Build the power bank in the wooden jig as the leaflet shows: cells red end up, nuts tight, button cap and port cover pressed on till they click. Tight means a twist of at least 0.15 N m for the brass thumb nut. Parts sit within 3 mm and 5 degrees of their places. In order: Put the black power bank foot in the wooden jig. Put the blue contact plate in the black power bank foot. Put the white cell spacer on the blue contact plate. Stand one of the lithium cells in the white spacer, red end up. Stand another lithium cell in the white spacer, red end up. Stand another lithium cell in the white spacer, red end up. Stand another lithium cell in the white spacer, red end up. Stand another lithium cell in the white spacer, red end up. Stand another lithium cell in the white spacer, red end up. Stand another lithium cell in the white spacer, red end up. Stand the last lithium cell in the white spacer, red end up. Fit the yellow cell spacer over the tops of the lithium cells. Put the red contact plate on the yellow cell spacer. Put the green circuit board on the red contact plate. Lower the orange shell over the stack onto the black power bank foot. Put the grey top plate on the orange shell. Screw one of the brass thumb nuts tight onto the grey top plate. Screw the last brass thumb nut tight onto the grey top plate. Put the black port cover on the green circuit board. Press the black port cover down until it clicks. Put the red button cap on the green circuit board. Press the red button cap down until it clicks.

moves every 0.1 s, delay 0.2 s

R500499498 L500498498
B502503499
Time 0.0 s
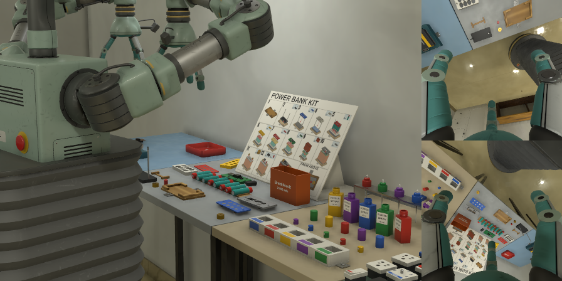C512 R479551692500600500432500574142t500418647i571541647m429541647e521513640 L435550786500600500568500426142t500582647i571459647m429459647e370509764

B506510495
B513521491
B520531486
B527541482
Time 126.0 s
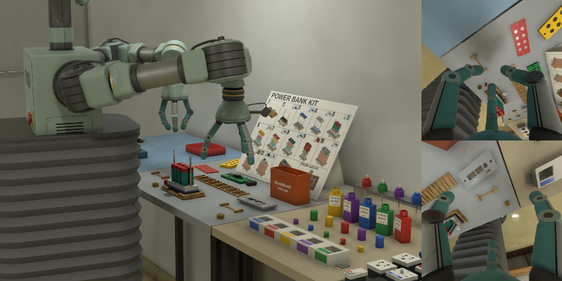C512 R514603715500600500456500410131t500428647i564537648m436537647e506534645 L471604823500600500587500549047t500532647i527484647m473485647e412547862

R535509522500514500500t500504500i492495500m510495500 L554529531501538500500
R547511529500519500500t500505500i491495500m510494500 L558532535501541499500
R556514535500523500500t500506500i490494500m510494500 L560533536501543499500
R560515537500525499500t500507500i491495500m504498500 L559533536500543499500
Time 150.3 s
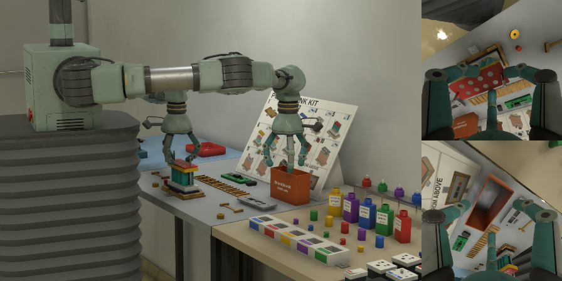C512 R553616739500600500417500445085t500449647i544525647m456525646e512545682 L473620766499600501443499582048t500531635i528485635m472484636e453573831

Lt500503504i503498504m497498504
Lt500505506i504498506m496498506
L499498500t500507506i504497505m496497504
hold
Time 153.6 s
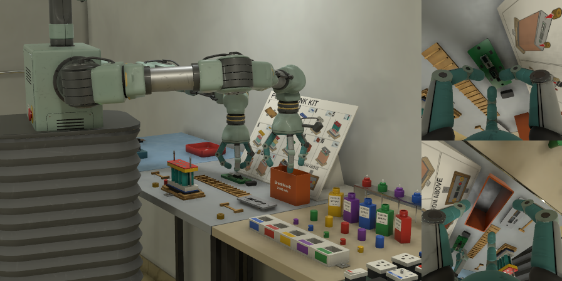C512 R553616739500600500417500445085t500449647i544525647m456525646e512545682 L518636798500600500583500555030t500523633i520489632m480489632e457564830

L499509499
L499504499
L499502499
hold
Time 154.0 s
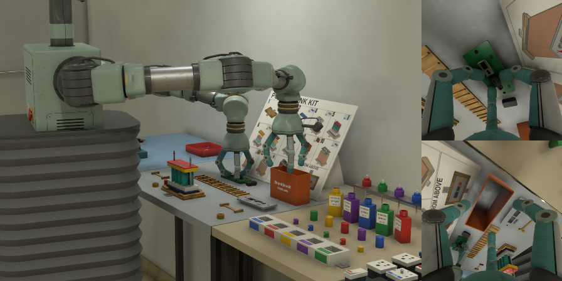C512 R553616739500600500417500445085t500449647i544525647m456525646e512545682 L518641798500600499583501555030t500523633i520489632m480489632e456566829

L498502499t500497500i497501500m503501500
Lt500496500i496502500m504502500
hold
Lt500497501i497502501m504502501
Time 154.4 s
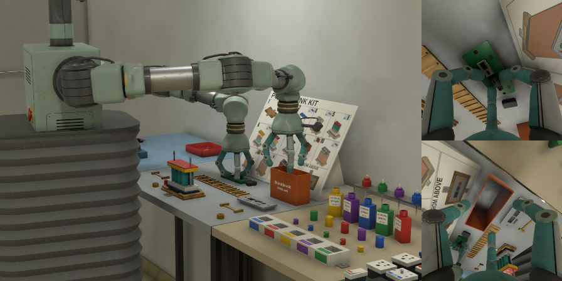C512 R553616739500600500417500445085t500449647i544525647m456525646e512545682 L518642798500600499583501556029t500522632i520489632m480489632e456567829

Lt500497501i497502501m504502501
Lt500502501i496502501m499499501
Li496502500
Li496503500
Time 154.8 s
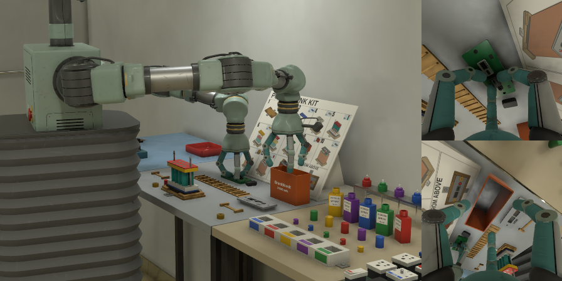C512 R553616739500600500417500445085t500449647i544525647m456525646e512545682 L518641797500600499583501556021t500518632i516491632m484491633e456567829

L499502500i496503500
Li496503500
Li498502500
Lt500498499i499502498m503502498
Lt500495498i496503497m506503497
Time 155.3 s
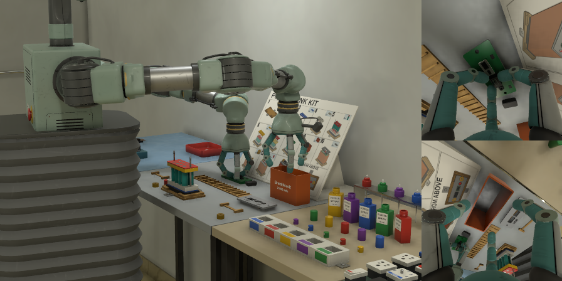C512 R553616739500600500417500445085t500449647i544525647m456525646e512545682 L518641797500600499583501556019t500520632i511493632m483490632e456567829

hold
hold
hold
hold
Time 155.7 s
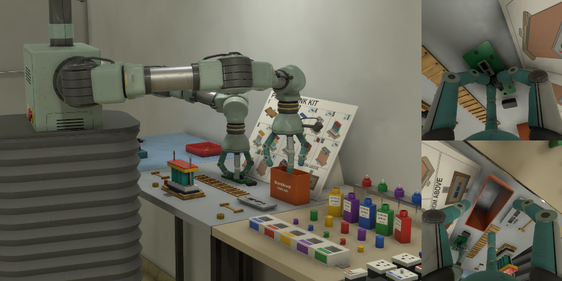C512 R553616739500600500417500445085t500449647i544525647m456525646e512545682 L518642798500600499583501556014t500518631i509493631m487491631e457567829

hold
L496489498
L494476495
L488458489500501500500
L481446483t500496499i498504498m501503500
L473438476
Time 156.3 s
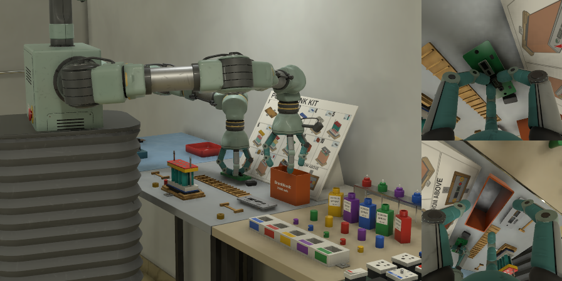C512 R553616739500600500417500445085t500449647i544525647m456525646e512545682 L517637797500600499583501556014t500518632i509493631m488492630e456565830

L467436470500501500500
L461442464
L455452458501502500500
L449468452
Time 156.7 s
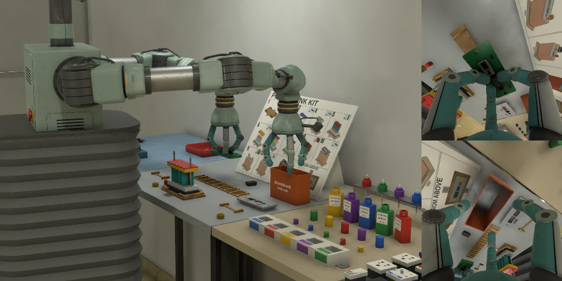C512 R553616739500600500417500445085t500449647i544525647m456525646e512545682 L508616788501600499584500554014t500518632i509493631m488492631e454553834

L445482449
L446494450500501501500
L451499455
L462503465
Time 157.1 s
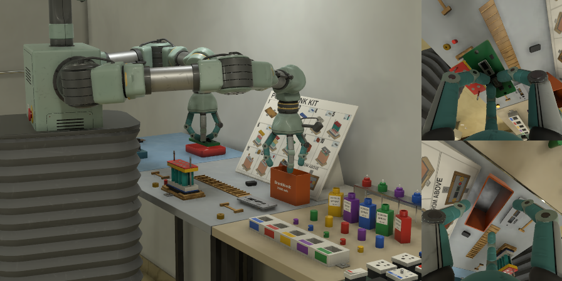C512 R553616739500600500417500445085t500449647i544525647m456525646e512545682 L490606771501600500585499553014t500518632i509493631m488492631e455546833

L473506475
L485505487
Lt500496497m500503499
L498499499
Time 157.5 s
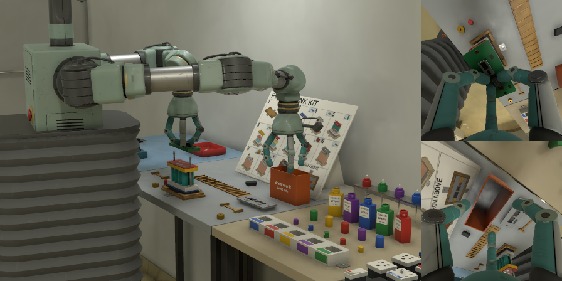C512 R553616738500600500417500445085t500449647i544525647m456525646e512545682 L478607760500600501585499553014t500518632i509493631m488492631e460548827

hold
hold
hold
hold
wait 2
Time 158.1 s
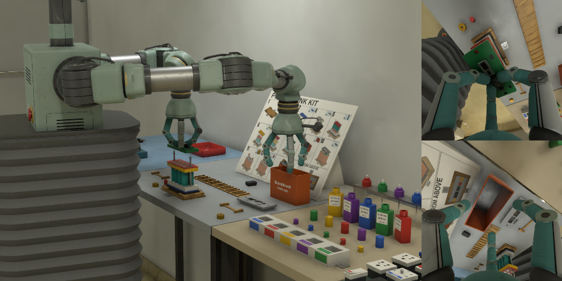C512 R553616739500600500417500445085t500449647i544525647m456525646e512545682 L477608759500600500585500553013t500518632i509493631m488492631e460549826

hold
L497504499500501500500
L496508499500502500500
hold
L498503499
L499504499
L499507500
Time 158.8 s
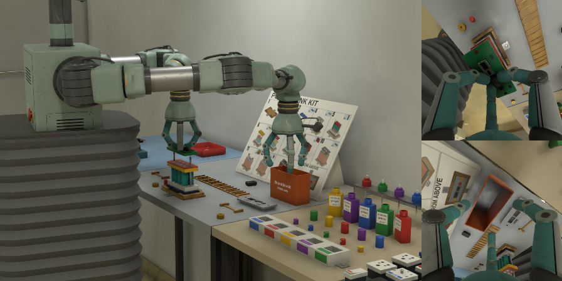C512 R553616739500600500417500445085t500449647i544525647m456525646e512545682 L476610759500600500586500551013t500518632i509493631m488492631e460551826

L499507500i499504498m499503499
hold
hold
hold
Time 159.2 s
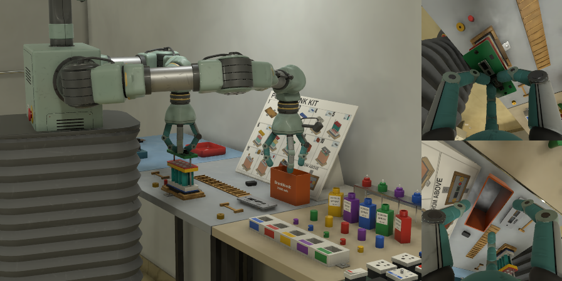C512 R553616739500600500417500445085t500449647i544525647m456525646e512545682 L476612759500600500586500551014t500518632i509493631m488492631e460552826

R498507500 L499505500
R498515501 L499512500
R498520501 L499517500
R498517501 L499515500
